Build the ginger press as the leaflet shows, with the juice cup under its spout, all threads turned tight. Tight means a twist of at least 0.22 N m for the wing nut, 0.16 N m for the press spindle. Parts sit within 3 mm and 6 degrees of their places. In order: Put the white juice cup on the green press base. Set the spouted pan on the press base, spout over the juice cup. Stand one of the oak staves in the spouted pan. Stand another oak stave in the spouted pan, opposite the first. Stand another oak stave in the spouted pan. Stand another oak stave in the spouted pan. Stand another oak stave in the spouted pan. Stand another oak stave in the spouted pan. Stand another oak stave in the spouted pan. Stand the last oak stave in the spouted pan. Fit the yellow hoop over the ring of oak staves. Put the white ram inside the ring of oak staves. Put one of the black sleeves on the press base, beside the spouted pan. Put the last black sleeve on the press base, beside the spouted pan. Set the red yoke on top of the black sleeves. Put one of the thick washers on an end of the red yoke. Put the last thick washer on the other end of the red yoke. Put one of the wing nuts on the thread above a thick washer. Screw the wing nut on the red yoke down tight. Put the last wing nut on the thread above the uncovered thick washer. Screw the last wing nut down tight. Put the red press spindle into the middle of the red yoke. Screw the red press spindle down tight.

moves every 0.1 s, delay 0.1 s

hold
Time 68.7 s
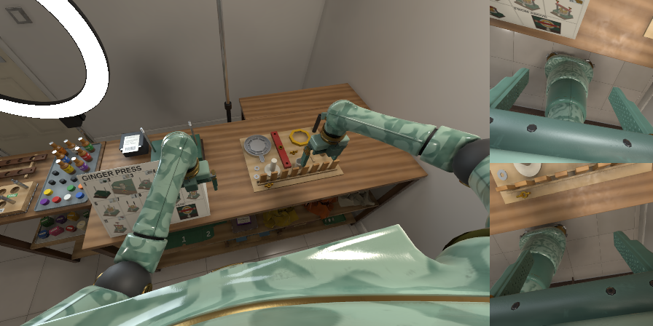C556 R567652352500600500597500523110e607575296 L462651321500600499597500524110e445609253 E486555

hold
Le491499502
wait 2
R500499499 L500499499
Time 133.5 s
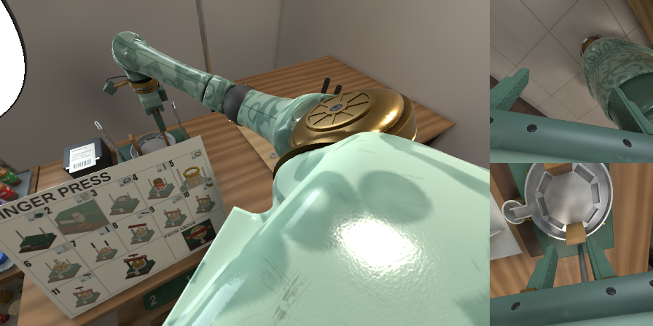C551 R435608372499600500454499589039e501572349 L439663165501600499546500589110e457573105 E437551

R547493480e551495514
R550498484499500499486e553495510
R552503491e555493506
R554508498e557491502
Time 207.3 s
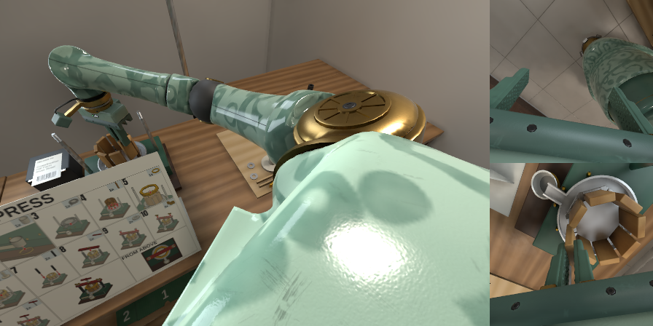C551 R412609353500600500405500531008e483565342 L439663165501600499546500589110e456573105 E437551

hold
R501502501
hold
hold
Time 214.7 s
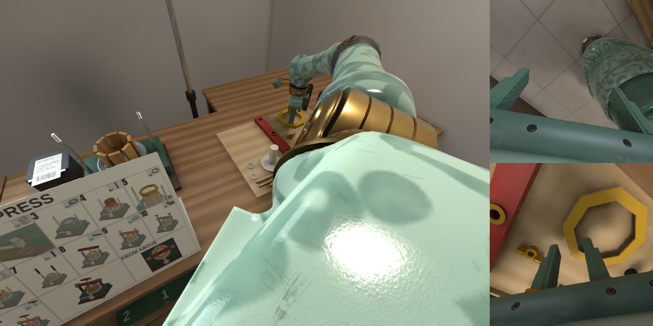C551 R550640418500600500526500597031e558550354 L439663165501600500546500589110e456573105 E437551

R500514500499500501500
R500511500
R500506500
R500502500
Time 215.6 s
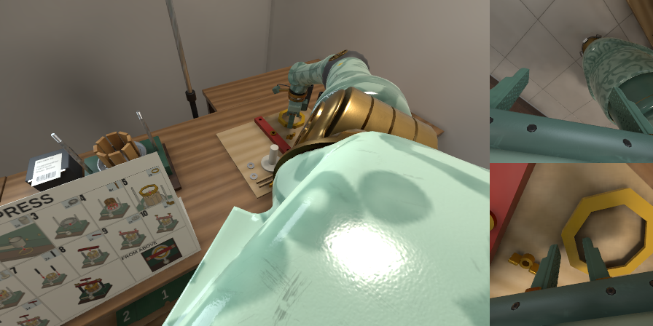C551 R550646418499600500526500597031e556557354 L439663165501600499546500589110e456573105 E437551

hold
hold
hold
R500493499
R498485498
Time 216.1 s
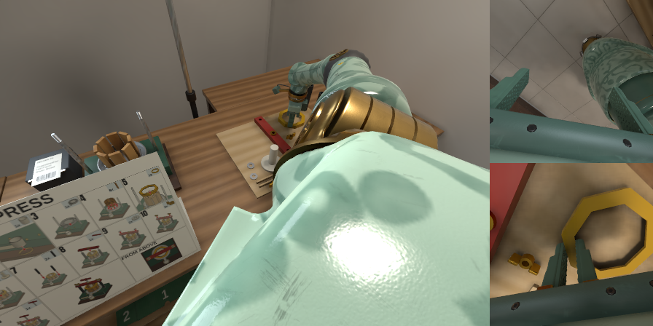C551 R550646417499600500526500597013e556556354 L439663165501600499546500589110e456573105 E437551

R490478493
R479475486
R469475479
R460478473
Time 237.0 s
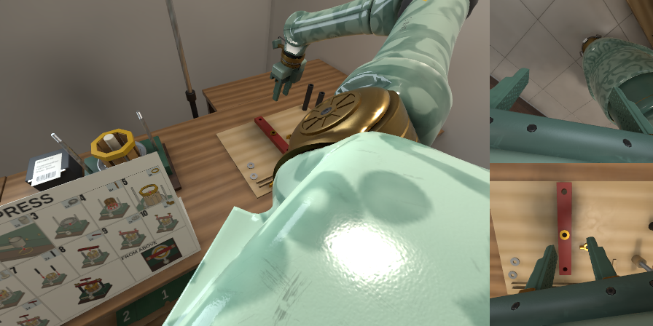C551 R535605409490599514576498565041e575525343 L439663165501600500546500589110e456573105 E437551

R552506519501505501500
R552506519501505501500
R552505519501504501500
R550504519501504501500
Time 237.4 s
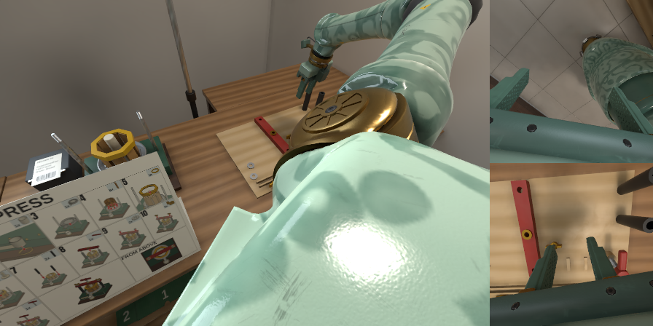C551 R558608417489598516581500559041e577528342 L439663165501600500546500589110e456573105 E437551

R541504515500504501500
R529504511500503500500
R515503506501502500500
R505503502e501507500
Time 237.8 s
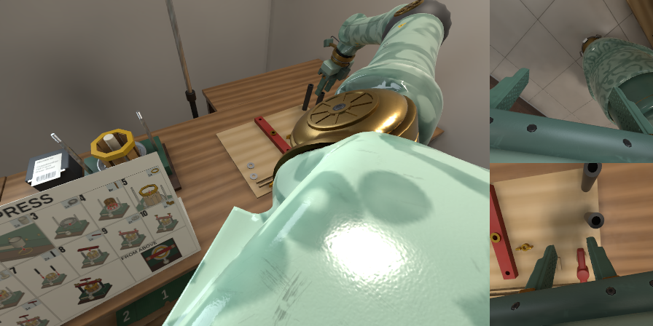C551 R576610424488598517584501555041e573535346 L439663165501600500546500589110e456572105 E437551

hold
hold
hold
hold
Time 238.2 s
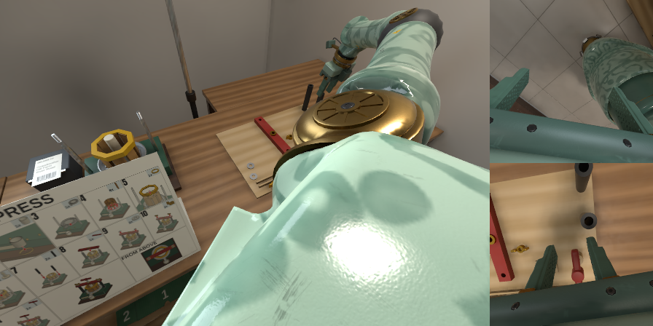C551 R578611425488598518584501554041e573538346 L438663165501600500546500589110e456573105 E437551

B499499501
B495494505
B490488511
B486482517
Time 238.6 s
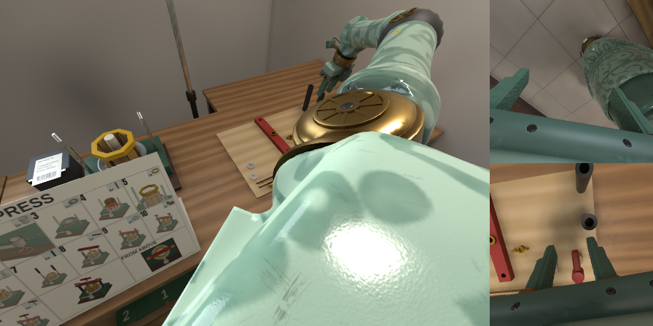C551 R578611425488598518584500554041e574538346 L439663166501600500546500589110e457573106 E437551

B482477521
B479473524
B478472526
B478471527
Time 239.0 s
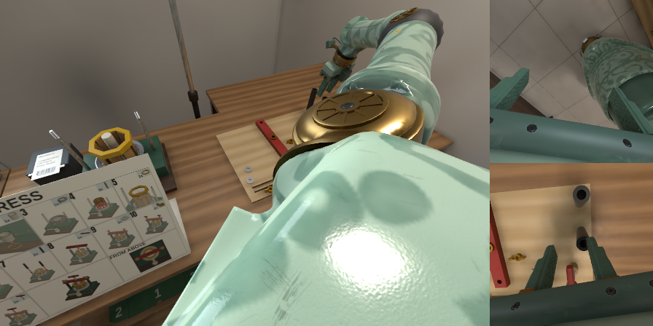C551 R578611425488598518584500554041e574538346 L439663165501600500546500589110e456573105 E437551

B479472525
B480475523
B483479520
B487483515
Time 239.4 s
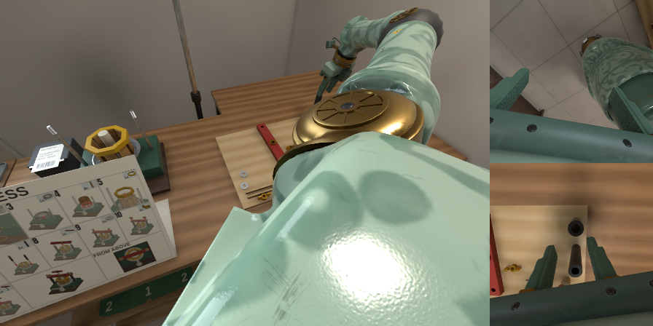C551 R578612424488598517584501554041e573538346 L438663165501600499546500589110e456573105 E437551

B492489509
hold
hold
hold
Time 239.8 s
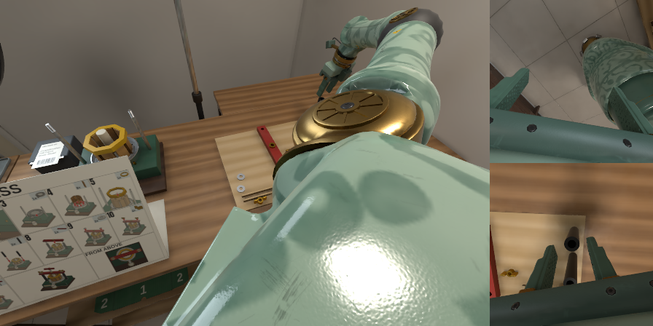C551 R577612424488598517584501554041e573538346 L438663165500600499546500589110e456573105 E437551

hold
hold
hold
hold
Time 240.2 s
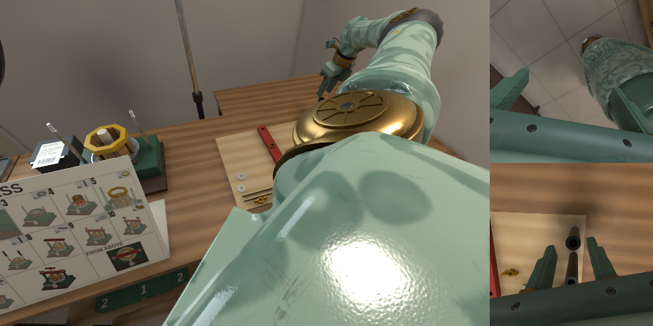C551 R578611424488598518584501554041e573538346 L438663165501600499546500589110e456573105 E437551

hold
hold
hold
E508495
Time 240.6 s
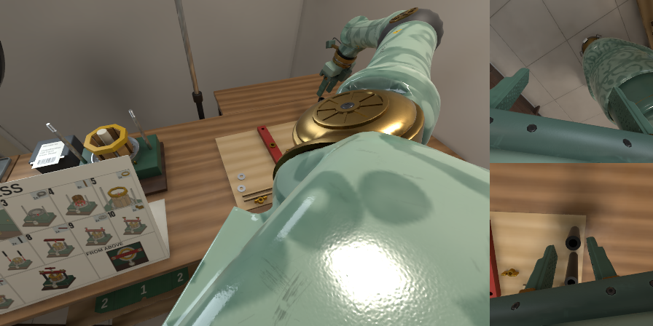C551 R578611424488598518584501554041e573538346 L438663165501600499546500589110e456573105 E437551

E529484
E555472
E568466
E560470
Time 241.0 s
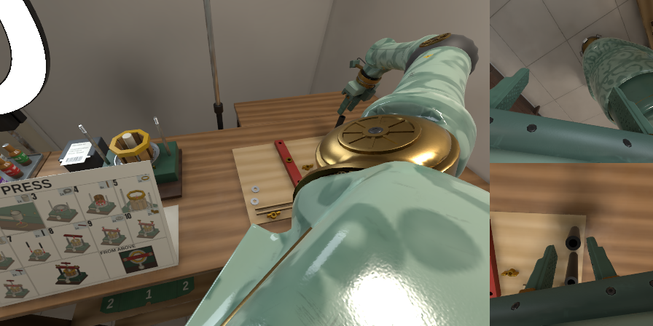C547 R604613411491598519591501542041e589539334 L430665174501600499558500581110e439574112 E445546

hold
hold
hold
hold
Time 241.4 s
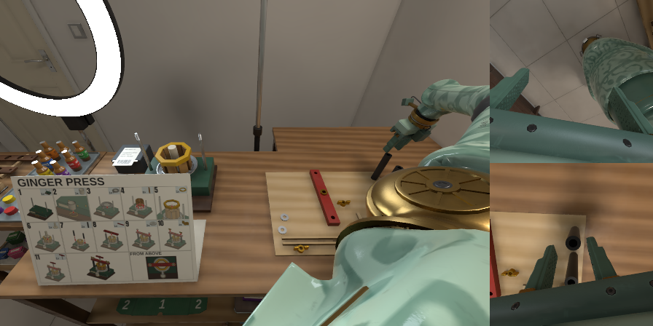C542 R633615391494598520597501526041e605541317 L422667186501600499571500571110e421576123 E455542

hold
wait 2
R500505500
R500511501
R501515501
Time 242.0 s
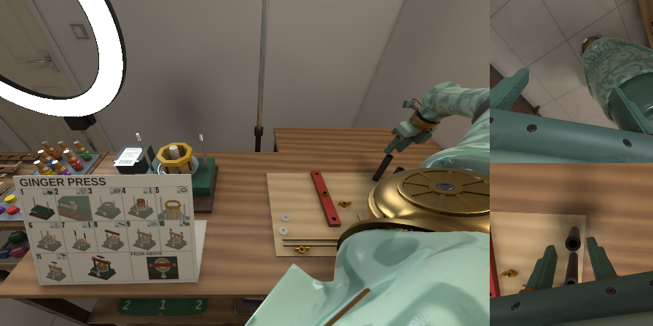C542 R634617390494598520597501526041e605541317 L422667186501600499571500571110e421576123 E455541

R500518501e497512505
R500518500e497512504
R500516500e494509507
R501512500e495506506 Le499499500
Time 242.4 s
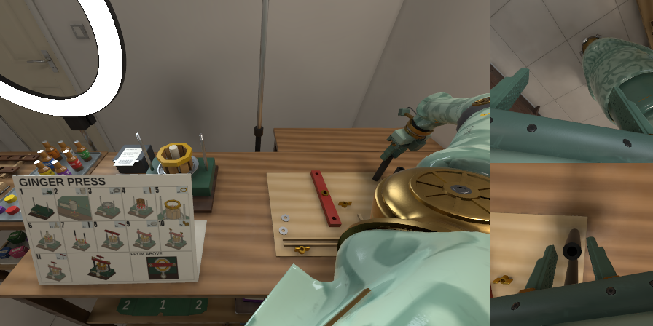C542 R634624390494598521597501526041e603545319 L422666186500600499571500571110e421576123 E455541

R500507500500500499500
hold
hold
R500500500
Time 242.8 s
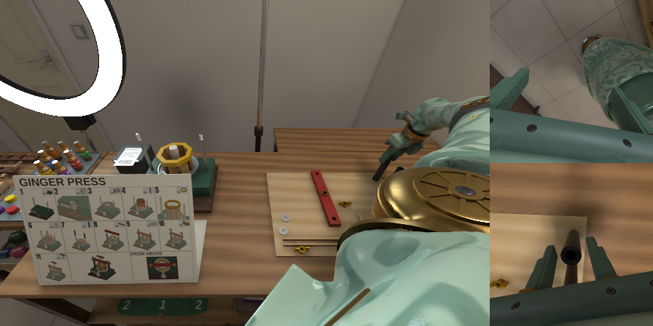C542 R634627391495598521597500526041e602547321 L422666186500600499571500571110e420576123 E455541

hold
R500500500500500500460
R500499500500500500460
R500499500500500500478
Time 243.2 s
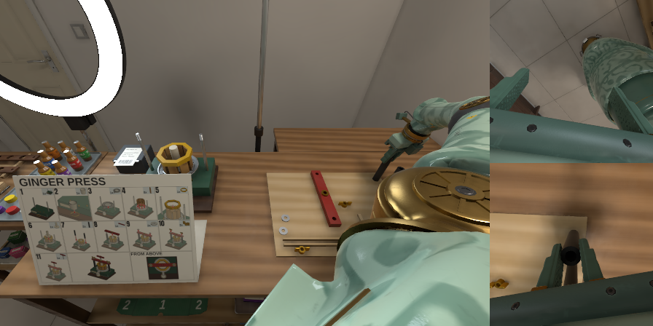C542 R634627391495598520597500526022e602547321 L422666186501600499571500571110e420576123 E455541

hold
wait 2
R500490499
R497481499
R486478498
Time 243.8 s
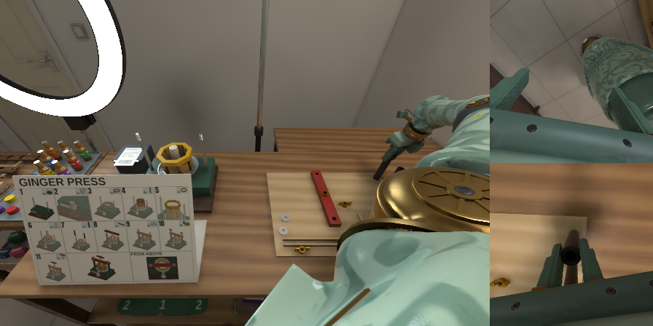C542 R634624390495598520597500526022e603547320 L422666186501600499571500571110e420576123 E455541

R471478499
R458479500500500501500
R450481500e508485487
R447482499e506490490
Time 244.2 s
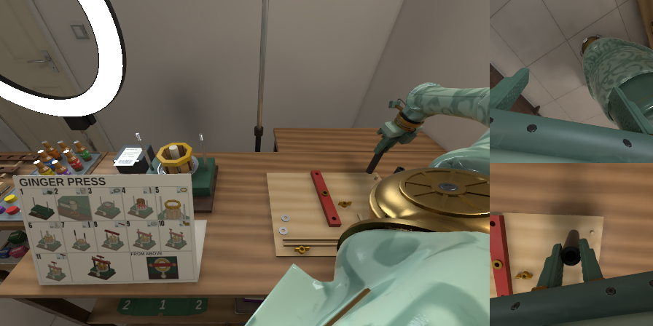C542 R620615390495598520597500525022e608539312 L422667186500600499571500571110e420576123 E455541

R447483498e503491494
R447484498
R447484499
R447483499
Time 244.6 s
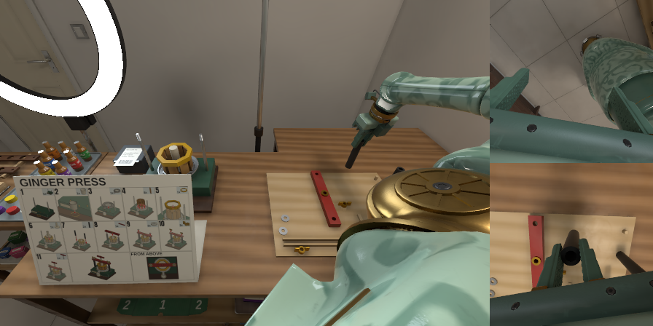C542 R597608390495598521597500525022e610534309 L422667186500600499571500571110e421576123 E455541

R448483499
R448483499
R448483499
R448483499
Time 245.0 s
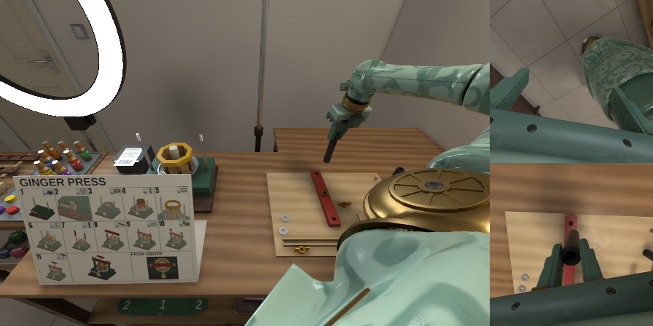C542 R573600390495598520597500526022e607533313 L422667186500600499571500571110e421576123 E455541

R448483499
R448482499
R448482500
R448482500
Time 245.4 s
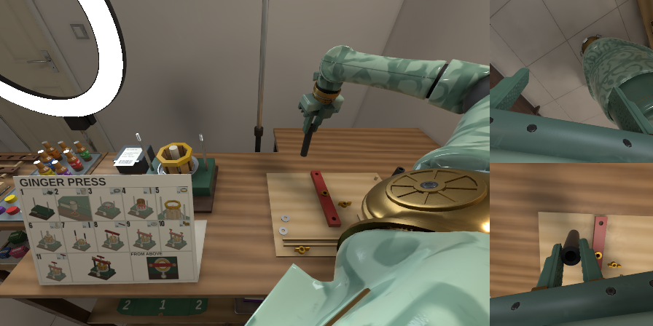C542 R551592389495598520597500526022e601536321 L422667186500600499571500571110e421576123 E455541

R448481499
R448481499
R449481500e460518528
R449480500
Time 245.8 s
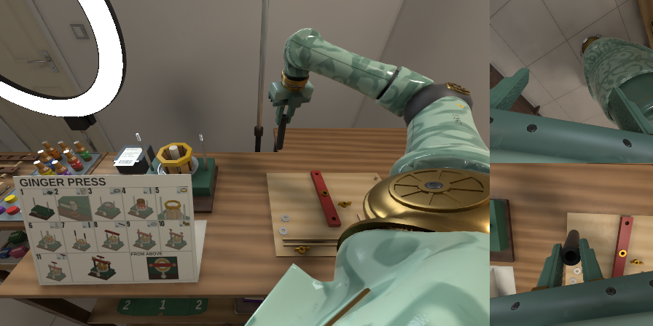C542 R528584389494598520597500526022e589546333 L422667186500600499571500571110e421576123 E455541

R449479500500500500500
R450480499
R450479499
R450478500
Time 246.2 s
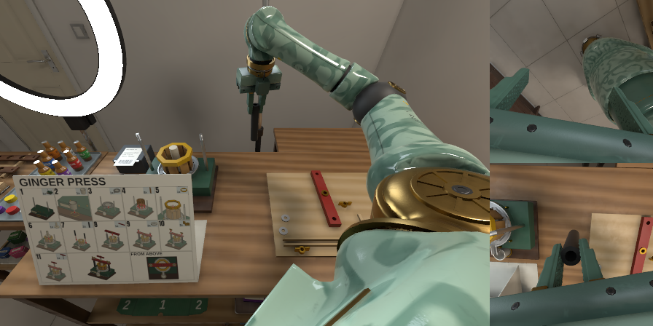C542 R505575389495598520597500526022e569549344 L422667186500600499571500570110e420576123 E455541

R449479500
R448484499
R448488498
R450492498
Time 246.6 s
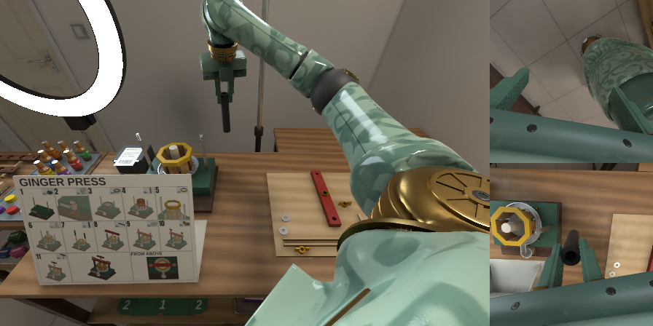C542 R483567389495598519597500526022e546545348 L422667186500600499571500571110e421576123 E455541

R454496498
R466500498
R481502499
R493505500500501501500
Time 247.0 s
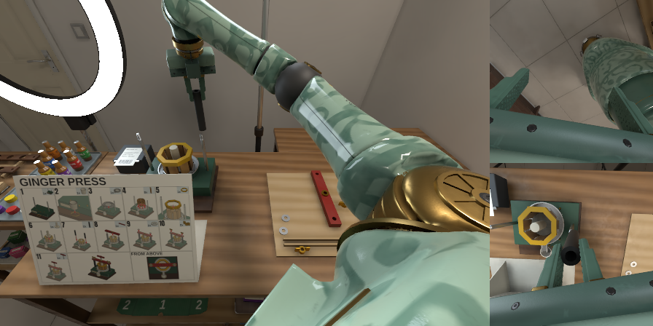C542 R465565389495598520597500526022e528541347 L422667186501600499571500571110e421576123 E455541

R499507500
R501504500500500500500
R501501500
hold
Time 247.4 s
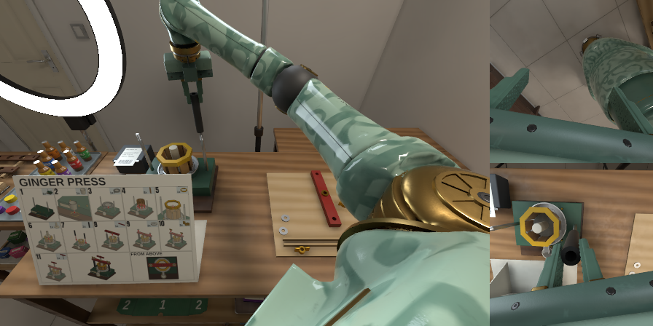C542 R464567389495598520597500525022e526542346 L422667186501600499571500571110e421576123 E455541

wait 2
R500500500
R500502500
R501503500
R501504500
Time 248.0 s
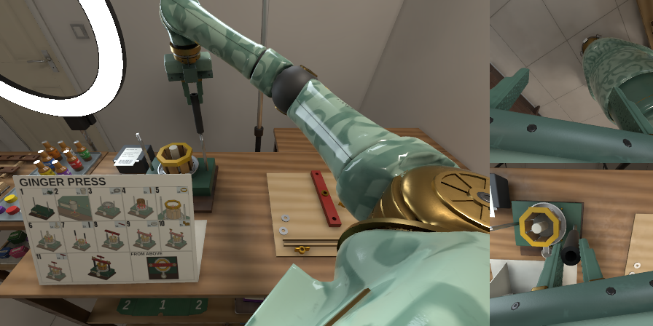C542 R464568389495598520597500525022e526543346 L422667186501600499571500571110e421576123 E455541

R501505500
R501505500
R500504500
R500504500
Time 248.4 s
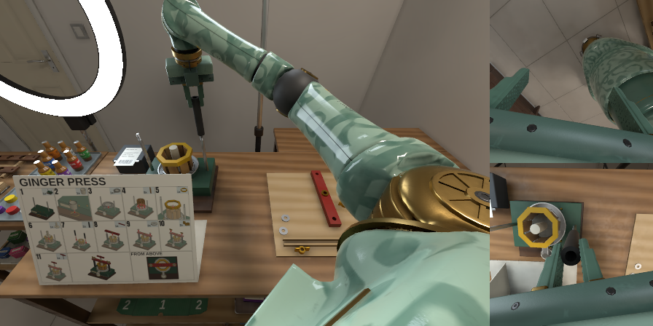C542 R464570389495598520597500525022e526544347 L422667186501600499571500571110e421576123 E455541

R500505499
R500505499
R500505500e500507499
R500504500
